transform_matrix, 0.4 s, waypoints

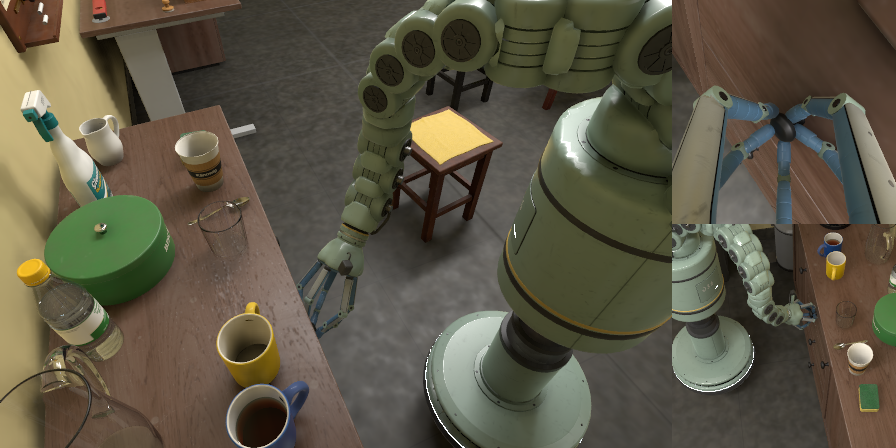R 464 251 88, 16 71 -68, 82 -48 -32, 25, tips 0 -19 192, 12 -4 190, 8 11 189, -13 18 191, -15 -5 189. Camera 238 599 851, 28 -61 -74, -92 -38 -4
matrix: 0.555 0.817 0.159 0.464 0.506 -0.483 0.714 0.251 0.660 -0.316 -0.682 0.088; gripper: 0.025; thumb: 0.000 -0.019 0.192; index: 0.012 -0.004 0.190; middle: 0.008 0.011 0.189; ring: -0.013 0.018 0.191; little: -0.015 -0.005 0.189

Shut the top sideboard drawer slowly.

matrix: 0.549 0.817 0.174 0.460 0.493 -0.485 0.722 0.244 0.675 -0.311 -0.670 0.091; gripper: 0.030; thumb: 0.000 -0.022 0.192; index: 0.015 -0.004 0.191; middle: 0.010 0.013 0.190; ring: -0.014 0.020 0.191; little: -0.017 -0.006 0.190
